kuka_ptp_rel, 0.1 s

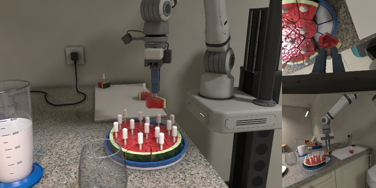R joints -42 17 107 0 57 63, 417 319 131, 0 0 -100, -37 -93 1, 11. Torso joints 466. Camera 581 1024 323, -16 -95 -28, -99 17 -1

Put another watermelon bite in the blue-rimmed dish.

PTP_REL {A1 -0.40, A2 1.05, A3 -0.08, A4 0.23, A5 -0.87, A6 -0.13}
GRIP(8.8)
